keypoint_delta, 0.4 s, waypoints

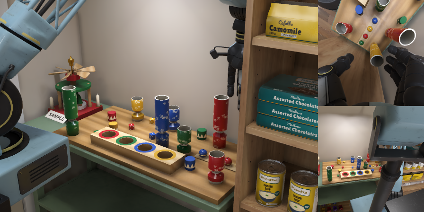R 248 471 1221, -1 100 2, 13 -2 99, 88, tips 0 -60 176, 30 52 178, 0 52 178, -30 52 178. Camera 717, 0 38 93, 100 1 0

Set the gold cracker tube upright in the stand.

R529516523490501511518499493t500505501i500497500m500497500r500497500
